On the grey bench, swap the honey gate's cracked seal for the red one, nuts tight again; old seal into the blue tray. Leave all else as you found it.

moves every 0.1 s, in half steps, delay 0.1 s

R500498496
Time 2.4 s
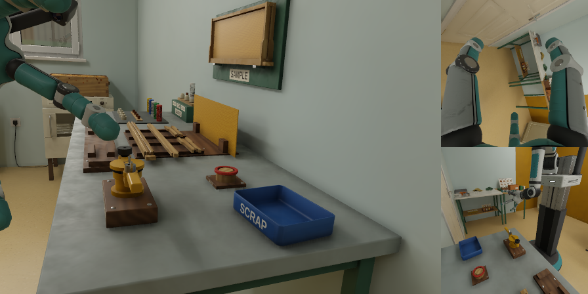C514 R462511303562536430431482430158t500410647i585472647m553573647r447573647l415472647e412388331

B503503500
B509512500
B518523499
B527534499
B533541499
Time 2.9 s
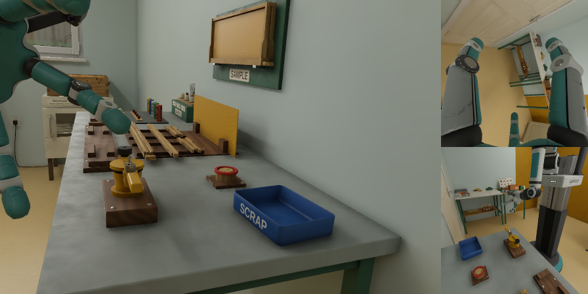C514 R464511316562537430431483430158t500410647i585472647m553573647r447573647l415472647e414388342

B536545499
B536546499
B534543499
R497498494 B529536499
B522527499
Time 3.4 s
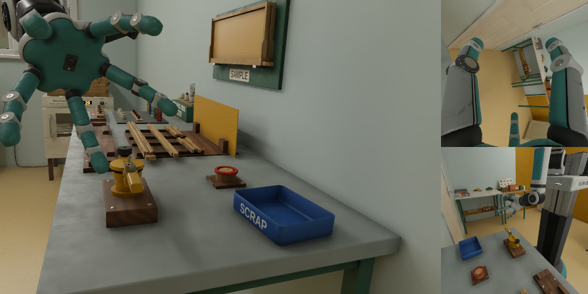C514 R470512344562536430431482430158t500410647i585472647m553573647r447573647l415472647e420388372

B513517499
hold
hold
hold
hold
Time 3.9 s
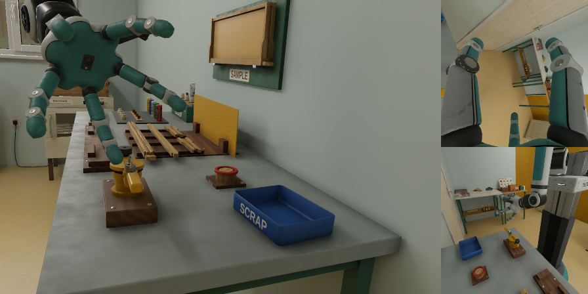C514 R470511347561537430431483430158t500410647i585472647m553573647r447573647l415472647e421388376

hold
hold
hold
hold
R493494495511510495500t500502500i498501500m499498500r501498500l502501500
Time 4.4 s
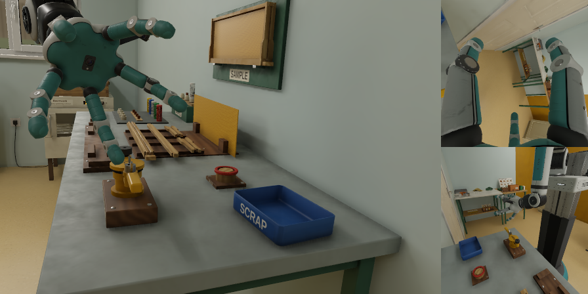C514 R471511348561536430431482430158t500410647i585472647m553573647r447573647l415472647e421388377

R485488494521522488500t500505500i495502500m497496500r503496500l505502500
R479482492530532483500t500509500i492503500m495493500r505493500l508503500
R473480493540540477500t500510500i490503500m494492500r506492500l510503500
R467484496547552471500t500510500i490503500m494491500r506491500l510503500
R464490502551562466500t500507500i490503500m494491500r506491500l510503500
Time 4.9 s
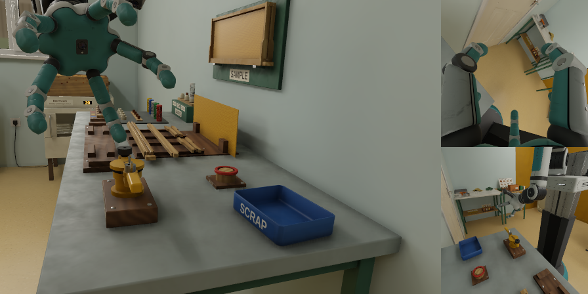C514 R463508347542552426409522464137t500423647i573476647m545562647r455562647l427476647e418379370

R463498512552568462500t500506500i490503500m494491500r506491500l510503500
R462506518552572460500t500505500i490503500m493491500r507491500l510503500
R465510526550576460500t500506500i490503500m493491500r507491500l510503500
R470512534546578463500t500507500i490503500m493491500r507491500l510503500
R474512541544578463500t500508500i489504500m493491500r507491500l511504500
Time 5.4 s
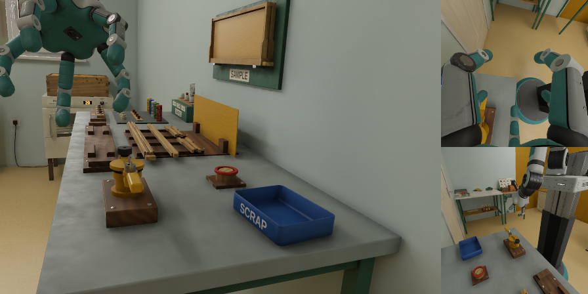C514 R454510354518572433423553537112t500431647i560480647m536550647r464550647l440480647e415372363

R477514545542580463500t500508500i489504500m493491500r507491500l511504500
R482514552538584465500t500509500i489504500m493491500r507491500l511504500
R488516556537586468500t500509500i489503500m493490500r507490500l511503500
R497518561537588470500t500509500i489503500m493490500r507490500l511503500
R501520564535588472500t500509500i489504500m493490500r507490500l511504500
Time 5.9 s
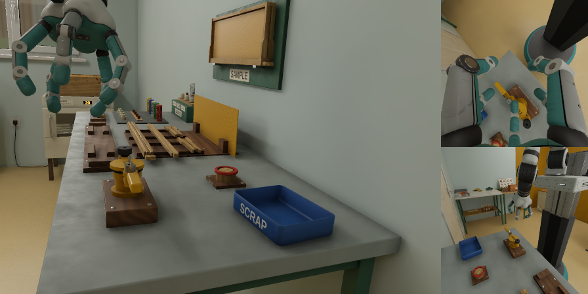C514 R449516371500590457497543590081t500445647i544485647m527537647r473537647l456485647e416370360

R507520566533590474500t500510500i488504500m493490500r507490500l512504500
R513520565534590476500t500511500i488504500m493490500r507490500l512504500
R519518564532588478500t500511499i494502499m496495499r504495499l506502499
R521518558528582483500t500511499i494502499m496495499r504495499l506502499
R521516548525570487500t500511500i496501500l504501500
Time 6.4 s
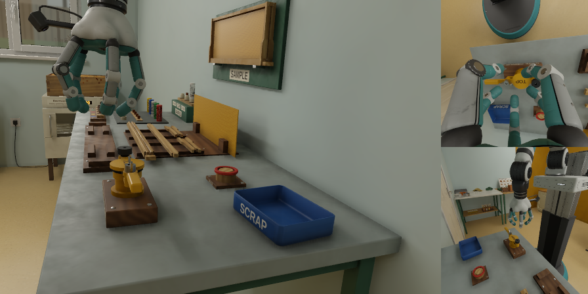C514 R454522391498599489578508561050t500462646i530490646m518525646r482525646l470490646e418372360

R520512538521556492500t500506500i499500500m499499500r501499500l501500500
R515508526515542494500t500504499i492503498m495493498r505493498l508503498
R510506517510528497500t500501500i499500500m500499500r500499500l501500500
R505502508506514499500t500504500i499500500l501500500
Rt500505499i494502498m497496498r503496498l506502498
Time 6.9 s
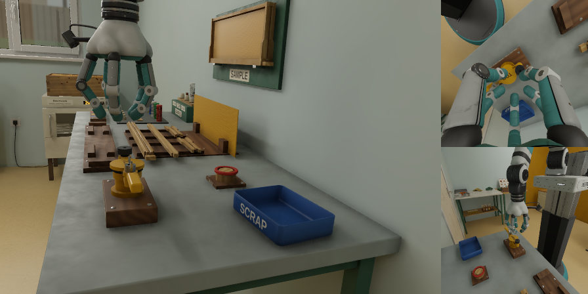C514 R458524398500600500593500536041t500468646i526491646m516522646r484522646l474491646e421374361

Rt500500501i501500501m501502501r499502501l499500501
Rt500499500i501500500m501501500r500501500l499500500
Rt500500501i504499501m502503501r498503501l496499501
hold
hold
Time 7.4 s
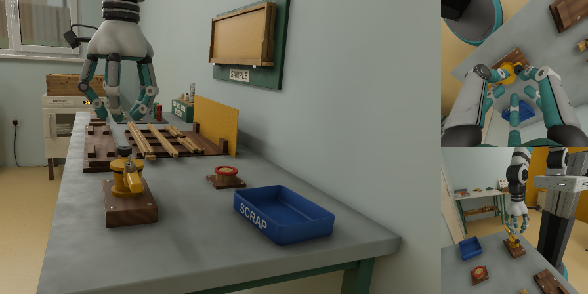C514 R458524398500600500593500537041t500471647i527491646m517523646r484523646l473491646e421374360

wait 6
R497496494
hold
hold
hold
R500506500500524498500t500501499
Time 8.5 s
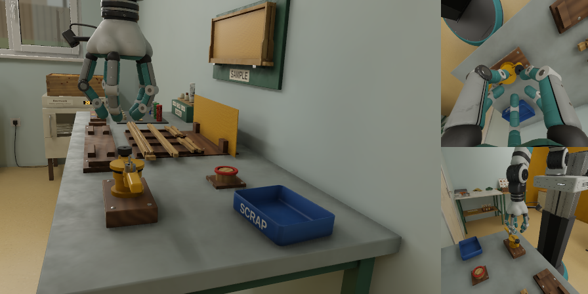C514 R457524397500600500594500534041t500471647i527491646m517523646r484523646l473491646e420374360

R500512502500552498500t500506498i493502498m496495498r504495498l507502498
R498516504500576500500t500502500i499500500m500500501r500500501l501500500
R498516504500594500500t500503499i496501498m498497498r502497498l504501498
R498518504500602500500t500508497i489504495m493490495r507490495l511504495
R498518504502602500500t500499501i501500501m501501501r499501501l499500501
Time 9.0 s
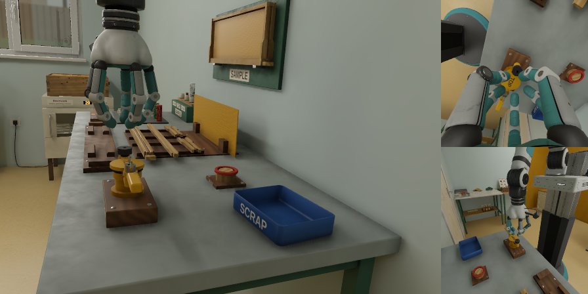C514 R457529399500600500589500455026t500478644i520494643m512517643r488517643l480494643e422377363

R498520502502604500500
R498520502500604500500
R498520500500602500500
R500518500500602498500
R500516498500604498500
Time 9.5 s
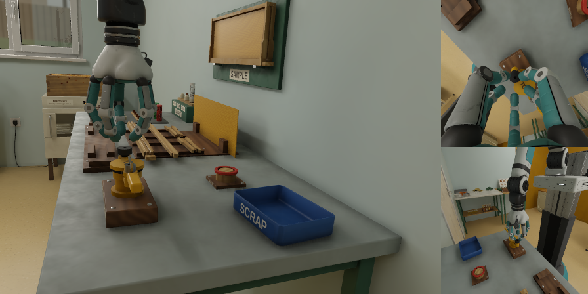C514 R457535400500600499513499401038t500473647i525492646m516522647r484522647l475492646e425381366

R498516498502600500500
R500514498502584500500
R500512496500562500500
R500510496500534500500
R500508498
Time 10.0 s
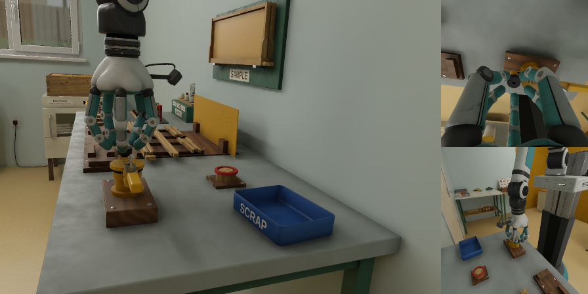C514 R457539400500600500456500410038t500473647i525492646m516522647r484522647l475492646e426384368

R500506498
R498506498
R498506498
hold
R500500496
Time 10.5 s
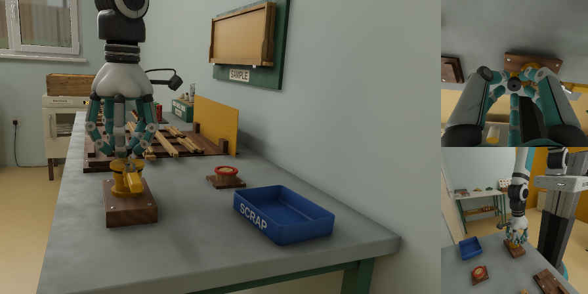C514 R457541401500600500456500410038t500473647i525492646m516522647r484522647l475492646e427386369

hold
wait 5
R500498498t500504500i497501500m498497500r502497500l503501500
R500498500t500508500i494502500m496494500r504494500l506502500
R500498500500498500500t500511500i490503500m494492500r506491500l510503500
R500498498500494500500t500506500i495501500m497495500r503495500l505501500
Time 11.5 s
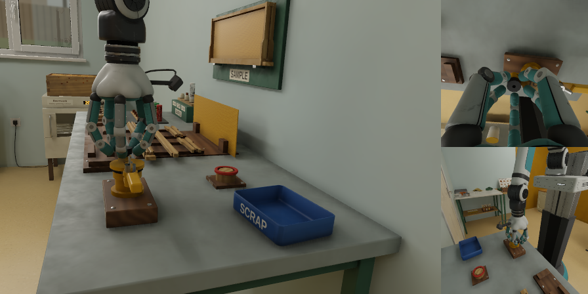C514 R458541401500600500457500410027t500479647i521493647m513518647r487518647l479493647e427386369

R500498496500488500500t500500499i495502500m496495500r504495500l505502500
R498500496500478500500t500505497i495501497m497496497r503496497l504501497
R498500496500460500500t500512494i487504493m492489493r509489493l512505493
R500500498500440500500t500518491i480506487m488483487r513484487l519507487
R500498498500420500500t500519490i478506486m488481486r514482486l521508487
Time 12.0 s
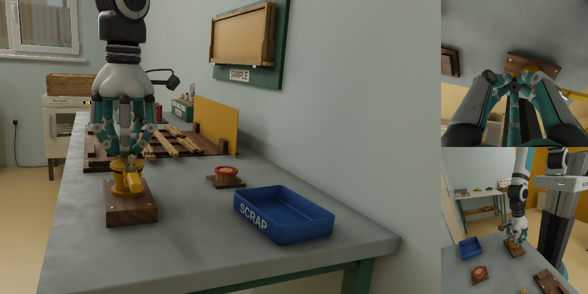C514 R458541401500600500487500401021t500481647i518495646m510516646r489514647l483494646e427386369

R498496496500404500500l520508487
R500496496500396500500m490480487l519509488
R500496496500394500500
R500496496500394500500
R500496496500394500500
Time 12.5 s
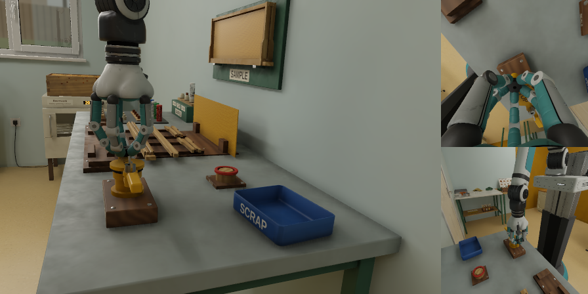C514 R458541401501600500567499425020t500482647i518496646m510516646r490514646l484494646e427386369

R500496498500394500500
R498496498500394502500i478504487m490479486l518509488
R498496498500394500500
R498496498500394500500
R498496498500394500500
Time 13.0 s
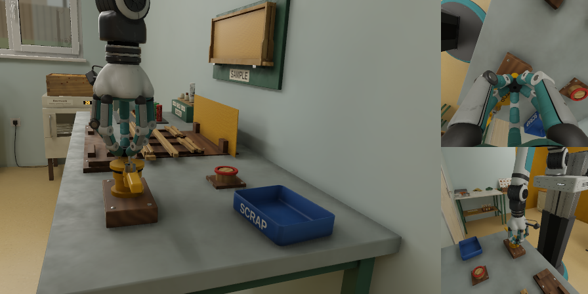C514 R458541401501600500599499517020t500482647i517495646m510516646r490514646l484494646e427386369

R498496496500396500500
R498496496500396500500t500517491i478503487m491478486l518509488
R498496498500394500500
R498496498500394500500
R498496496500394500500
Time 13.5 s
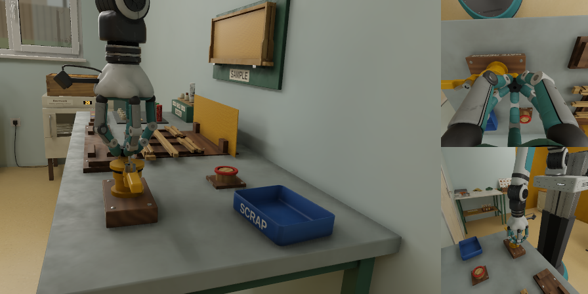C514 R458541401500600500530500595020t500482647i517494646m511515646r490515646l483495646e427386369

R498496496500394500500
R498496496498394500500
R498496496500396500500i479506487r511481486l519507488
R498496496500396500500
R498496496500394500500i479507487m489480486r510480486l519506488
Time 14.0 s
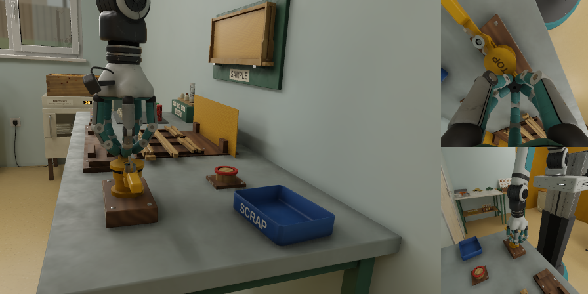C514 R458541401500600500436500577020t500482647i517493646m512514646r491515646l483496646e427386369

R498496496500394500500
R498496496500394500500
R498496496500394500500
R498496496500394500500t500518490i479507487r509480487l519506489
R498496496500396500500
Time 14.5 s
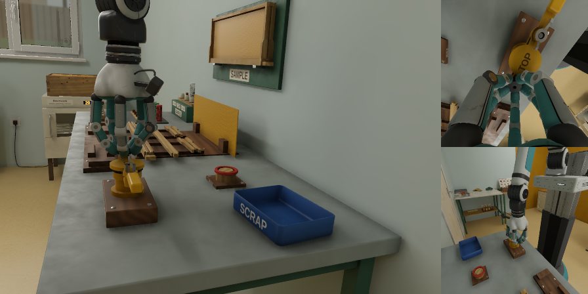C514 R458541401500600500401500486020t500481647i517494646m511514646r491515646l483495646e427386369

R498496496500422500500
R500496496500464500500
hold
hold
Rt500513493i485505491m493485491r507486491l514505492
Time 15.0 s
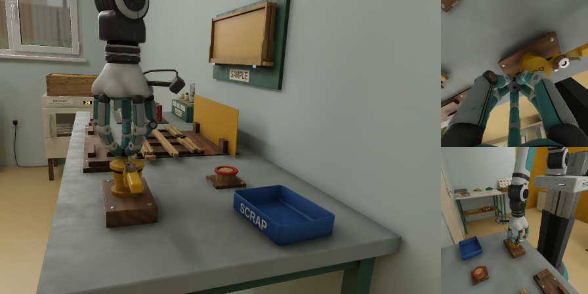C514 R458541401501600500412501453020t500481647i517494646m511515646r490514646l484494646e427386369

R500496496500502500500t500504498i495501498m498495498r502496498l504502498
R500496496500504500500t500499500i501500500m500501500r500501500l499500500
R500496496500506500500
R500498496500512500500m501500500r500500499
R498498496500522500500t500500499i501500499m501500499r499500499l500500499
R498498496500540500500t500497499i503499499m502502499r498502499l498499499
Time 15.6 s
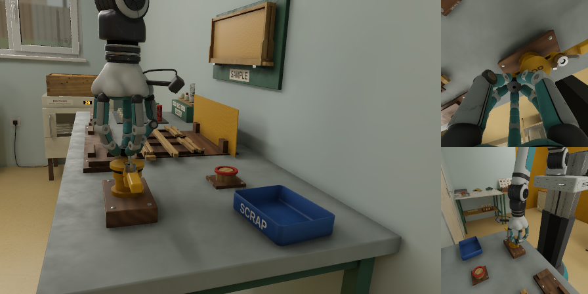C514 R458541401501600500409501460024t500479648i519494646m511516647r489516647l481494647e427385369

R500498498500560500500t500494499i507498500m504505500r496505500l494498500
R500498498500580500500m503504500l493497500
R500498498502596500500t500497500i503499501l495498501
R500498498502604500500m501501500r499501500l499500500
R500498498500606500500t500501500
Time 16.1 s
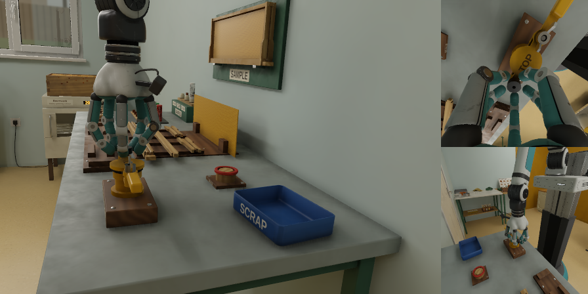C514 R458540401500600500408500539035t500473647i525492647m515520646r485521646l475492647e427385369

R500498498500606500500
R498498496500606500500
R498498496500606500500
R500498498500604500500
R500498498502604500500
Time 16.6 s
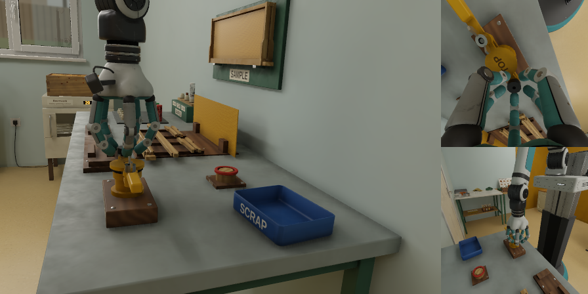C514 R458540401500600500483500599035t500474647i524492647m515520646r485521646l475492646e427386369

R500498498502606500500
R500498496500606500500
R500498496500606500500
R498498498500606500500
R498498498500604500500
